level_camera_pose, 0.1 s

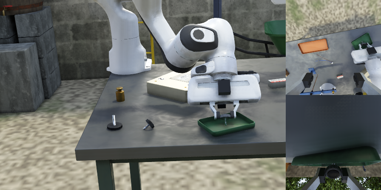R 191 471 1144, -5 77 -64, 100 0 -8, 29. L 394 204 1065, 0 100 0, -97 0 25, 80. Camera 504, -2 33 94, 100 8 0
R548618536495577436600500492029 L599551516500600500403500525080

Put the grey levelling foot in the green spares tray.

R548618536495577436600500492023
